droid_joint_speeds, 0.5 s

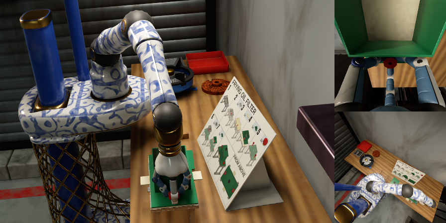R joints 61 55 -17 71 17 57 -51, 253 -547 156, 1 0 -100, 87 -49 1, 27, tips 0 -22 146, 20 11 146, -18 10 146. Torso joints 593. Base. Camera 222 -1475 939, 3 87 -49, 100 -7 -6

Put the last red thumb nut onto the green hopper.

[0.00, 0.00, 0.00, 0.00, 0.00, 0.00, 0.00, 0.75, 0.000, -0.010, 0.000, 0.010, 0.007, 0.001, -0.006, 0.004, -0.001, 0.000, 0.000, 0.000, 0.000]
